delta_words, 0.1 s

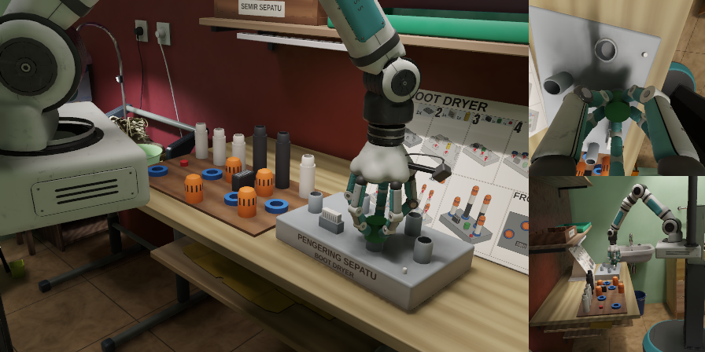R 198 389 759, 0 100 0, -100 0 3, 32, tips 0 -24 147, 24 -7 147, 15 20 147, -15 19 147, -22 -7 146. Base. Camera 1254, 0 37 93, 100 -1 0

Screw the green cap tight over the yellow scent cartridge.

R right 0 cw 2 close 15t500516492i477507487m486482488r515482487l519506489
